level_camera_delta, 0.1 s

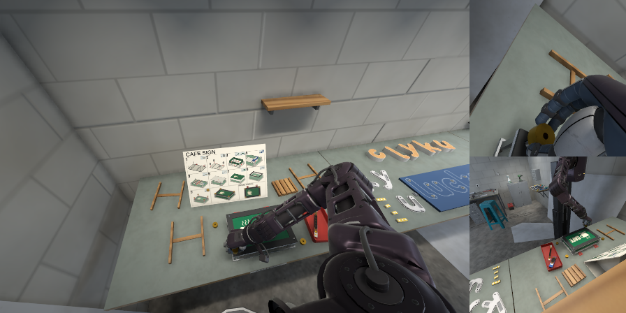R 2 695 230, 0 100 0, -100 0 4, 19, tips 13 24 104, 20 54 105, 5 56 105, -9 36 47, -18 35 43. Base. Head -28 42. Camera 1606, 0 67 74, 100 0 0

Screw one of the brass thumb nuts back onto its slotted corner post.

R500501500500500500485t500511497i499496499m500494497r500500500l501499500
